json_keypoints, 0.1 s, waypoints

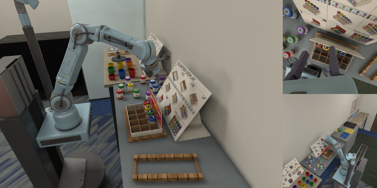R 602 -124 252, 36 21 -91, 51 -86 1, 53. Base. Camera 388 -971 694, 12 84 -52, 98 -17 -4
{"arm": {"points": [558.7, -148.7, 361.1, 582.9, -92.2, 251.7, 620.7, -155.2, 252.2]}, "base": [0.0, 0.0, 0.000]}

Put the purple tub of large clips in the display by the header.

{"arm": {"points": [584.5, -78.8, 335.7, 607.9, -21.9, 226.3, 646.5, -84.4, 226.7]}, "base": [-0.1, 0.4, 0.000]}
